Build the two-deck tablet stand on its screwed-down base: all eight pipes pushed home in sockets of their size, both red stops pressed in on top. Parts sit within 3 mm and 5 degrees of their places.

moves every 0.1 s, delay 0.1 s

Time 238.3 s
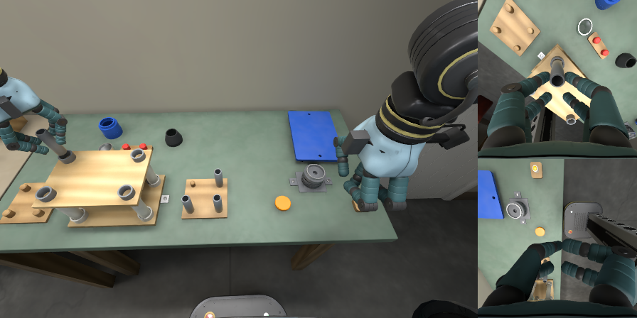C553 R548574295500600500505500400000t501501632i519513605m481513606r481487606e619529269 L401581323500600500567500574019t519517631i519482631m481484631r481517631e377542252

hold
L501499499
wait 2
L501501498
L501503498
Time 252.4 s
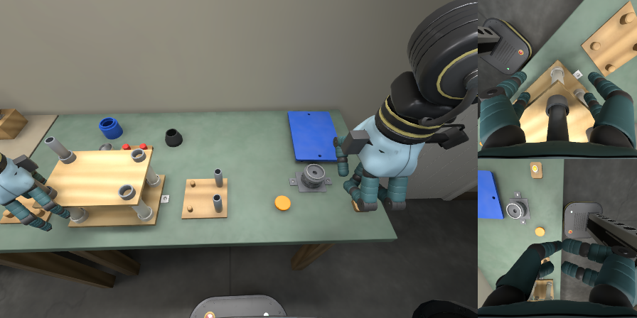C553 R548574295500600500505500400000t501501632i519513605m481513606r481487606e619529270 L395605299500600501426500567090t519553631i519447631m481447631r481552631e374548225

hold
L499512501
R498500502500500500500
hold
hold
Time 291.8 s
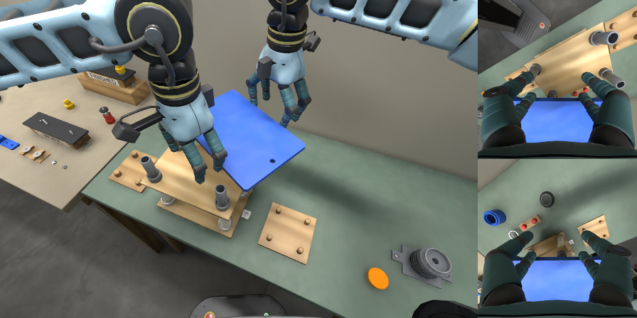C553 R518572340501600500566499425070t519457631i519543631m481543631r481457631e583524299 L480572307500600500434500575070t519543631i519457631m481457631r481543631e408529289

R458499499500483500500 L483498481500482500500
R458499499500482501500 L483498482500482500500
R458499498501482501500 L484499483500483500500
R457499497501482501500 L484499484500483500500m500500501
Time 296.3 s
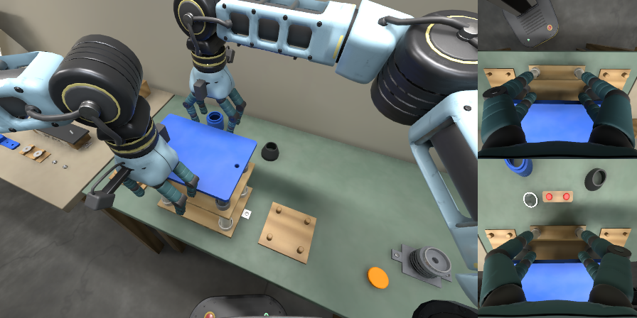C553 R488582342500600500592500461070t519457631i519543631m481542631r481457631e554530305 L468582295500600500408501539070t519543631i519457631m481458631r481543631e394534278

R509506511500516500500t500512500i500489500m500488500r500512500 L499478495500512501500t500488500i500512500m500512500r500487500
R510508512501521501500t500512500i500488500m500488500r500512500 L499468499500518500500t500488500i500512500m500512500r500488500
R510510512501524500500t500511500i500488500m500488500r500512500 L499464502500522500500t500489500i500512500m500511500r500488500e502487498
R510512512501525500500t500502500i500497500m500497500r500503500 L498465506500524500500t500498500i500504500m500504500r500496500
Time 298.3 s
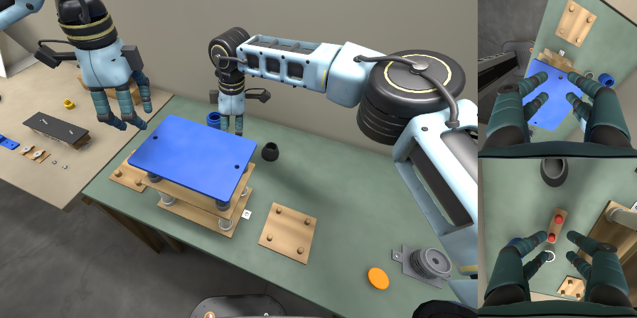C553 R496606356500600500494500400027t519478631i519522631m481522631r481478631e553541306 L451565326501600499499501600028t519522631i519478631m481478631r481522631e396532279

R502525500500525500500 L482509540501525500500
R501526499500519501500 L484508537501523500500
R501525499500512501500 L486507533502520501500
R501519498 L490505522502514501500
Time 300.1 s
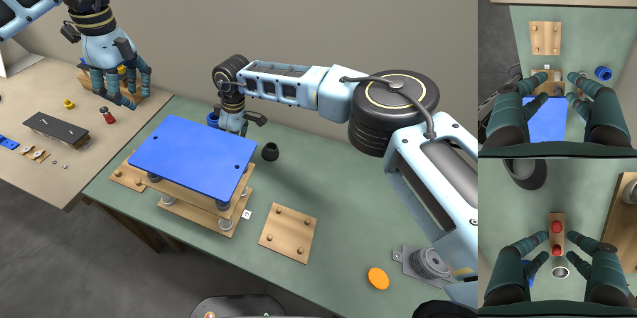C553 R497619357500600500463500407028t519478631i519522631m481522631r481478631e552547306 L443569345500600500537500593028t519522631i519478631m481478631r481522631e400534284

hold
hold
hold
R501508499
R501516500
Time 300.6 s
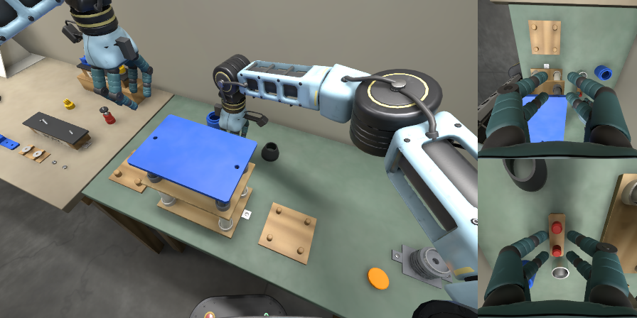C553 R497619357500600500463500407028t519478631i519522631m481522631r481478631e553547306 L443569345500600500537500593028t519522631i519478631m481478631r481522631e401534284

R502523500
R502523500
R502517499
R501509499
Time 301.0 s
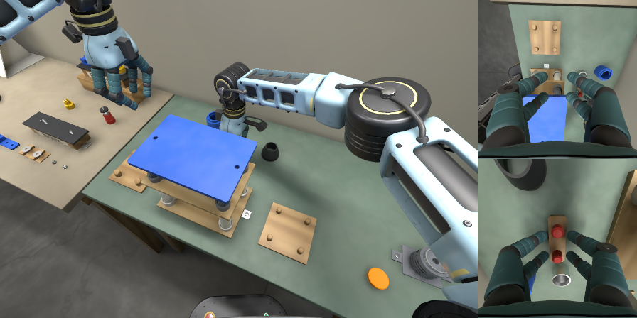C553 R497624357500600500463500407028t519478631i519522631m481522631r481478631e551550306 L443569345500600500537500593028t519522631i519478631m481478631r481522631e401534284

hold
Rt500505500i500495500m500495500r500505500
hold
Rm500495500r500505500
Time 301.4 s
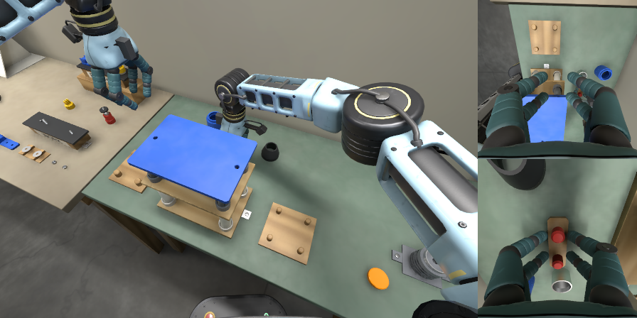C553 R497627357500600500463500407026t519479631i519521631m481522631r481478631e551551306 L443569345500600500537500593028t519522631i519478631m481478631r481522631e401534284

Rt500504499i500494499m500495499r500505499
Rt500501500i500499500m500499500r500501500
Rt500504498i500494498m500495498r500505498
Rt500507497i500489496m500491496r500510496
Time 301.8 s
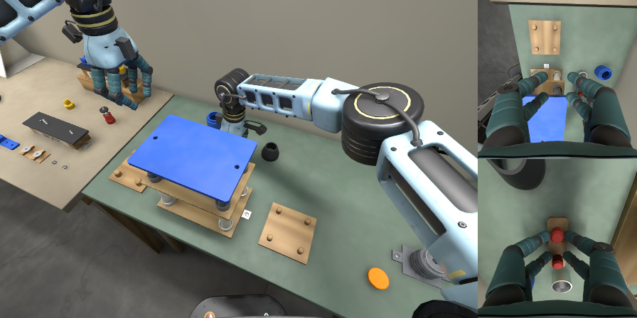C553 R497627357500600500463500407018t519483631i519517631m481516631r481484631e551551306 L443569345500600500537500593028t519522631i519478631m481478631r481522631e401534284

Rm500490497
Ri500489496
Rt500506498m500496499
R501497498t500505499i500490497m500499500r500500501
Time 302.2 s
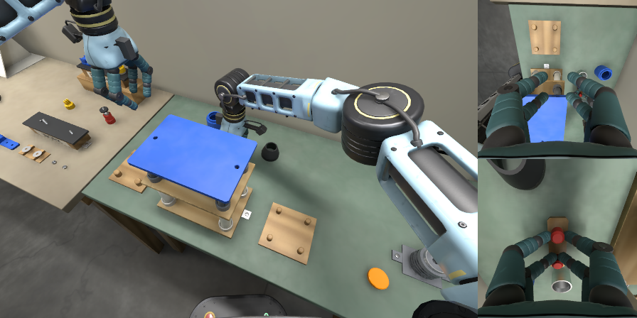C553 R497627357500600500463500407015t519485630i519516631m481508628r481492627e551551306 L443569345500600500537500593028t519522631i519478631m481478631r481522631e401534284

R501487498t500504499i500493497m500503500r500498501
R501474498t500503500i500495499m500504502r500496502
R501456499t500502500i500496499m500505502r500495502
R501441499i500497499m500505502r500495502e505468500
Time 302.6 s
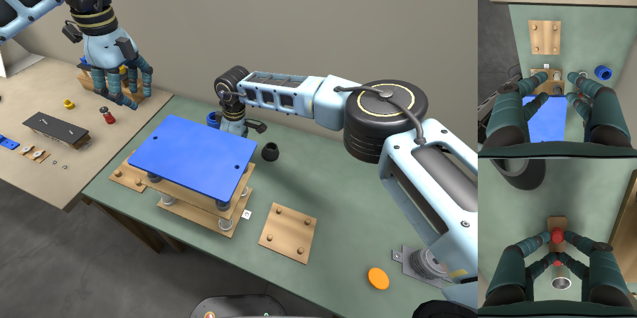C553 R497625357500600500463500407016t519484631i519516631m481508628r481492628e552550306 L443569345500600500537500593028t519522631i519478631m481478631r481522631e401534284

R502431499t500501499i500497499m500504501r500496501
R501426498i500498500m500504501r500497501
R501425496t500501500r500497501
R501425493t500502500i500497499m500501500r500499500
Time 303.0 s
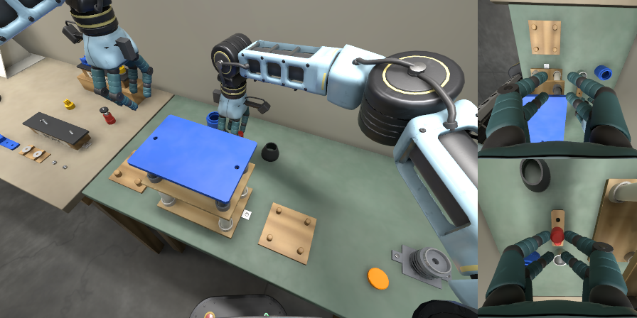C553 R497605357500600500463500407017t519483631i519517631m481514630r481486630e554539306 L443569345500600500537500593028t519522631i519478631m481478631r481522631e401534284

R500428484t500505499i500492497m500495498r500505498
R500433472t500504498i500493497m500496498r500504498
R498445456t500504499i500494498m500497499r500503499 L501499498
R498458443t500503500i500496499m500501501r500499501 L503500498
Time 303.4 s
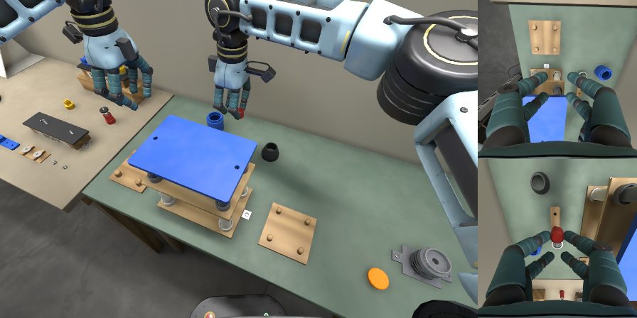C553 R497583354499600501463500407016t519484631i519516631m481512629r481488629e556528304 L443569345500600500537500593028t519522631i519478631m481478631r481522631e401534284

R497474433t500503500 L513502501
R497486427 L527505505
R497494425t500502499i500497499m500501501r500499501 L545509511
R498498427m500502500r500498500e517485491 L560513515
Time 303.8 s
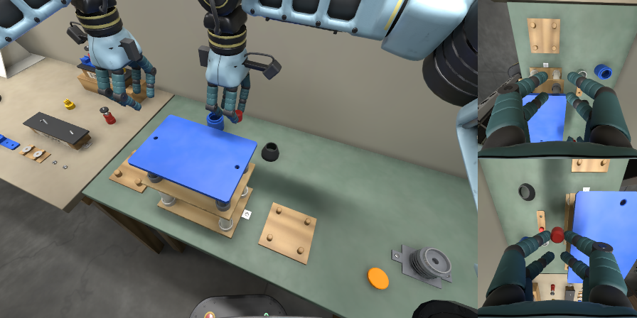C553 R496572336500600501463501407016t519484632i519516631m481513630r481487630e565520301 L446570345500600500537500593028t519522631i519478631m481478631r481522631e402534286

R498500436 L569515517
R499501448i500498499 L573517517
R499501465m500501500 L574520517
Rt500501500 L572525516
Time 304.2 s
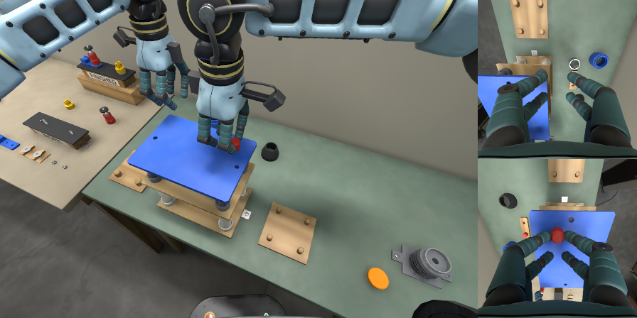C553 R495571316500600501463501407017t519484631i519517631m481514630r481486630e570516299 L465574351500600499537501593028t519522631i519478631m481478631r481522631e416535294

Rr500499501 L566536515
L557547513
L544558510
L530567506
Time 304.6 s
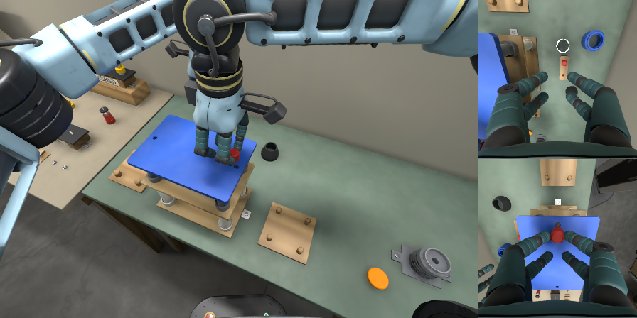C553 R494572311500600501463500407017t519483631i519517631m481515630r481485630e570515298 L483582356500600499537501593028t519522631i519478631m481478631r481522631e435538299

Rm500501501 L517572503
Ri500498500 L508573501
L503565500
L500553499
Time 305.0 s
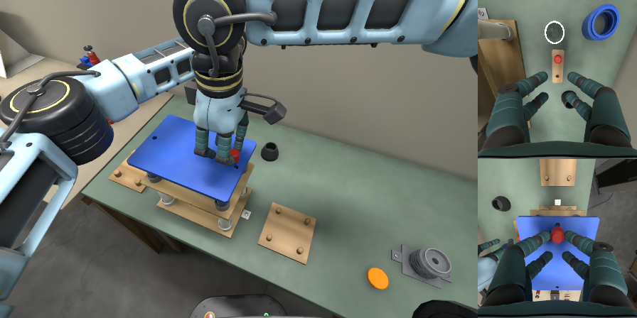C553 R494572311500600500463500407018t519483631i519517631m481515631r481484631e570515298 L493605358500600499537501593028t519522631i519478631m481478631r481522631e443548300

L500534498
hold
hold
hold
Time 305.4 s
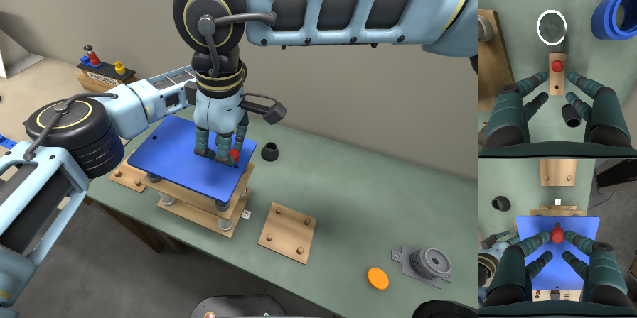C553 R494572311500600500463500407018t519483631i519517631m481516631r481484631e570515298 L493618358500600500537500593028t519522631i519478631m481478631r481522631e444554300

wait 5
R499499499 L499499499
hold
hold
hold
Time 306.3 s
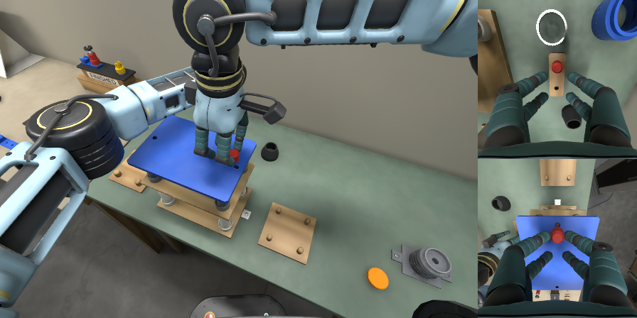C553 R494572311500600500463500407018t519483631i519517631m481516631r481484631e570515298 L493619358500600500537500593028t519522631i519478631m481478631r481522631e444554300

hold
R501502498 L498508499
R502504497 L497516499
R503505496 L497523499
R503506496 L498523499t500495500i500505500m500504500r500495500
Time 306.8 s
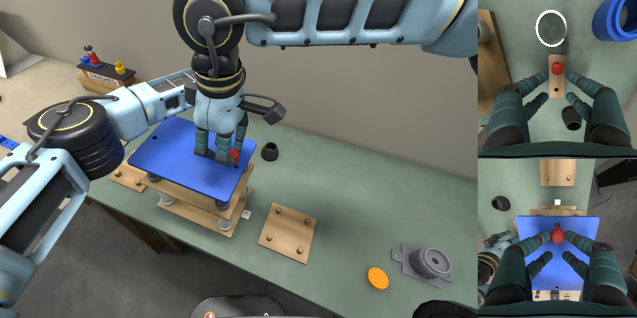C553 R494572311500600500463500407018t519483631i519517631m481516631r481484631e570515298 L493620359500600500537500593028t519522631i519478631m481478631r481522631e444555300

R502506497 L499517499
R501506498 L499510498r500495500
R501506499 Lt500499500i500501500m500501500r500499500
R500506499 Lt500496499i500507498m500506499r500494498
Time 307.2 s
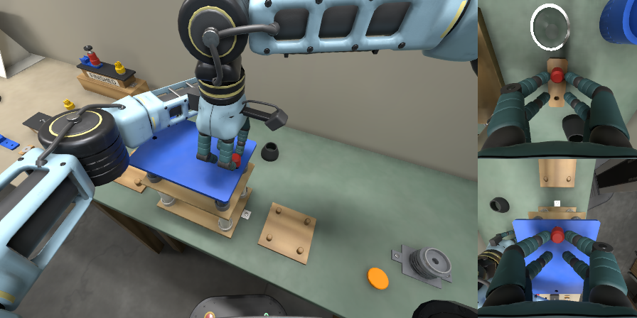C553 R495574310500600500463500407018t519483631i519517631m481516631r481484631e571516298 L492627359500600500537500593019t519518631i519482631m481481631r481518631e445558299

R500507499 Lt500492498i500512496m500511497r500488496
R500507499 Lt500490496i500515494m500514495r500485494
hold
R500503498 L499497499t500492498i500512496m500505499r500496499
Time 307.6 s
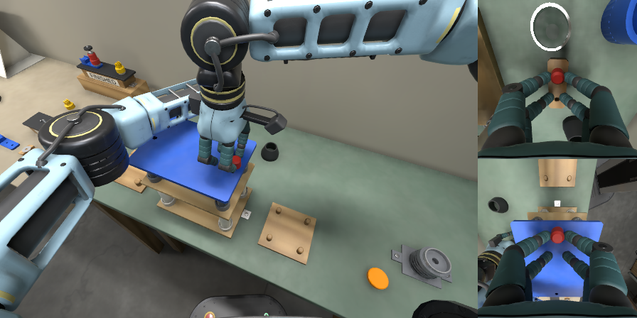C553 R495576310500600500463500407017t519483631i519517631m481516631r481484631e571516299 L492627358500600500537500593015t519516631i519484631m481489629r481509628e445558299

L499487499t500495499i500509497m500499501r500502501
L500473499t500496500i500507498m500497502r500503502
L500455499t500497499i500506498m500496501r500504502
L500441498t500497499i500505499m500495502r500505502
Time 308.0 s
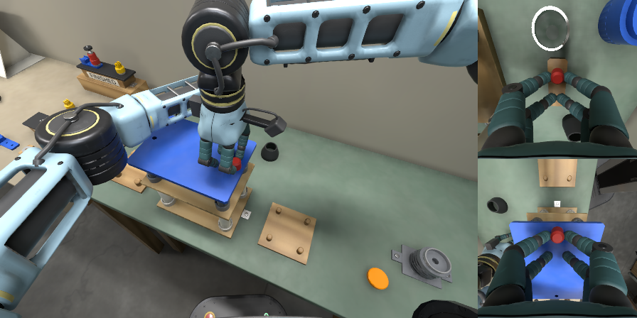C553 R495577310500600500463500407018t519483631i519517631m481516631r481484631e571517299 L492624359500600500537500593016t519516631i519484631m481491628r481507628e444557299

L500431498t500498499i500504499m500495501
L499426498i500503499m500496501r500504501
L498425497m500497501
L496425494t500499500i500503499
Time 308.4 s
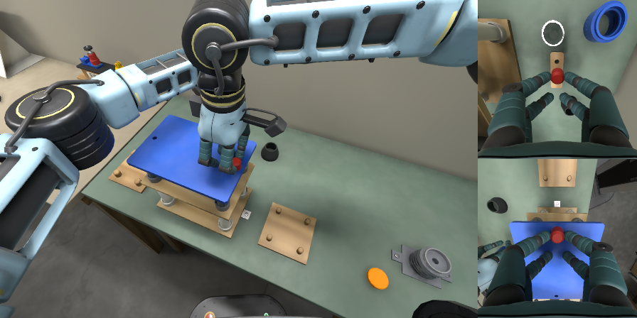C553 R495577310500600500463500407018t519483632i519517631m481516631r481484631e571517299 L492608359500600501537499593017t519516631i519484631m481487630r481511630e442548300

L490428487r500502501
L482433479
L471445468i500502499m500499500
L461458458
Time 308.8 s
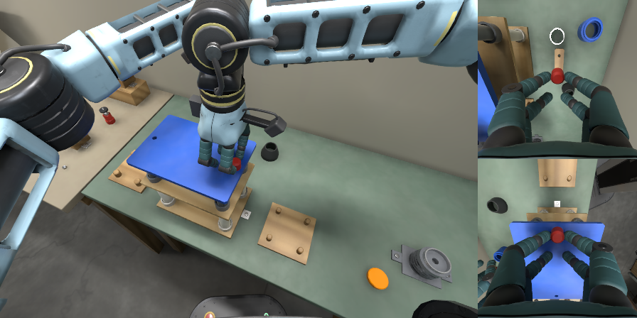C553 R495577310499600500463500407017t519483632i519517631m481516631r481484631e571517299 L490583356500600501537499593017t519517631i519484631m481485631r481514630e438538299

L453474450
L449486446i500502500m500499500e432496478
L448494445
L450498445
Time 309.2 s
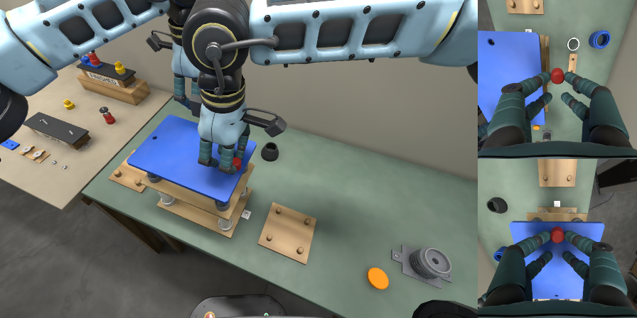C553 R495577310499600500463500407018t519483632i519517631m481516631r481484631e571517299 L480572345500600501537499593017t519517631i519483631m481484631r481514631e419534295

L457500452
L465501461
L478501474
hold
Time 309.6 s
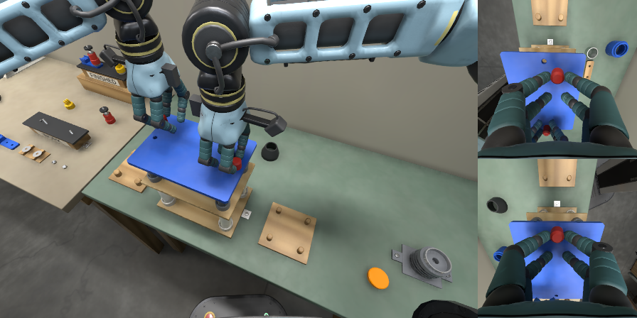C553 R495577310500600500463500407017t519483632i519517631m481516631r481484631e571517299 L464571328500600502537498593018t519517631i519483632m481483631r481514631e402534286

hold
hold
hold
hold
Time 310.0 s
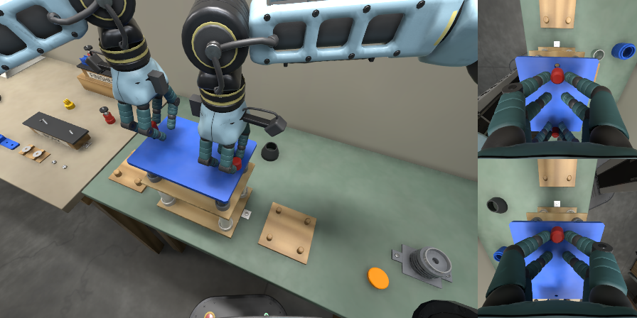C553 R495577310500600500463500407017t519483632i519517631m481516631r481484631e571517299 L461571325500600500537499593018t519517631i519483632m481483631r481514631e399535283

hold
hold
hold
R501500499
L501500499
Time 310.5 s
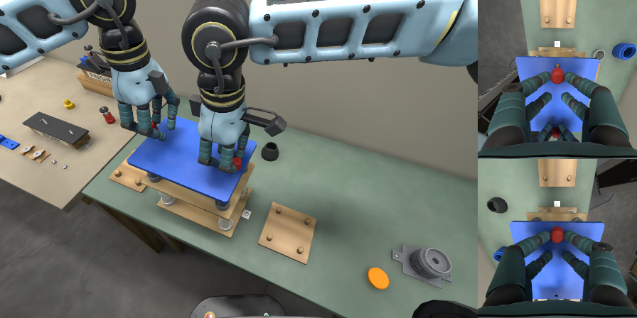C553 R495577310500600500463500407017t519483632i519517631m481516631r481484631e571517299 L461571325500600500537500593018t519517631i519483632m481483631r481514631e399535283

hold
R501500499
hold
hold
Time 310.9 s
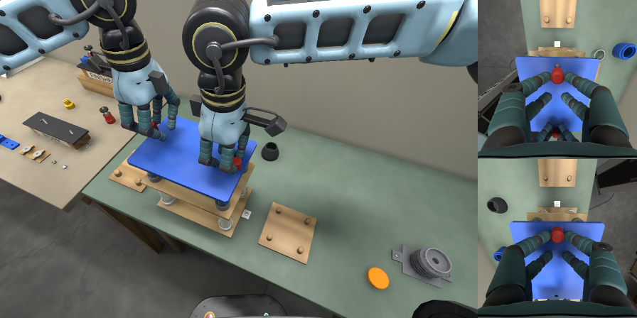C553 R495577310500600500463500407017t519483632i519517631m481516631r481484631e571517299 L461572325500600500537500593018t519517631i519483632m481483631r481514631e399535284

R501498499t500501500i500499500 L499501500
R501496499t500499500i500499500 L498503500
R501488499t500498500i500502500m500502500r500498500 L497504501
R501482499t500502499i500499499m500495500r500505500 L497505500
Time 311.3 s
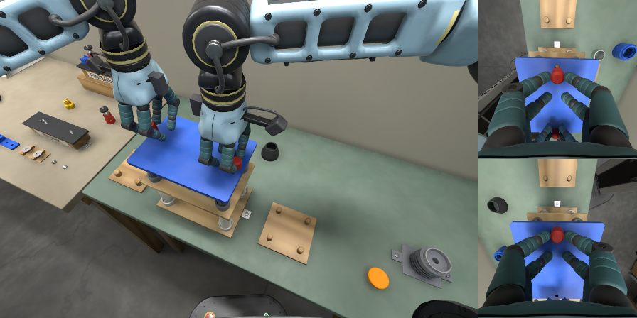C553 R495576310500600500463500407018t519483632i519517632m481516631r481484631e571517299 L461572325500600500537500593018t519517631i519483632m481483631r481514631e399535284

R501483499t500502499 L498505500
L499505499
R500494499t500502499i500497499m500499499r500501499 L500506499
Rt500505498i500491497m500495497r500505497 L501506499
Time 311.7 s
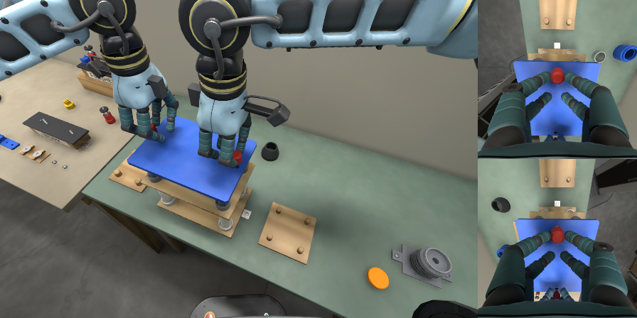C553 R496572310500600500463500407018t519483631i519517631m481512631r481489631e571515298 L460574325500600500537500593018t519517631i519483632m481483631r481514631e398536283

Rt500509497i500486495m500490495r500510495 L501507499
Rt500509497i500485494m500488495r500512495 L501507499
Rt500509497
hold
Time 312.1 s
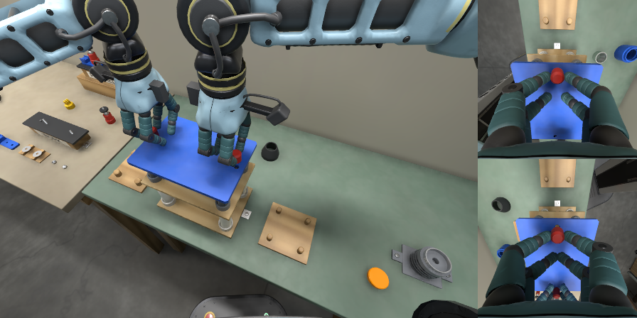C553 R495571310500600500463500407015t519485630i519516631m481506628r481494628e571515298 L460576325500600500537500593018t519517631i519483632m481483631r481514631e398537283

hold
Ri500486495
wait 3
Rt500517492i500473486m500481489r500519489 L501498499t500499500i500501500
Rt500528484i500459472m500468475r500532475 L501496499t500499500i500501500
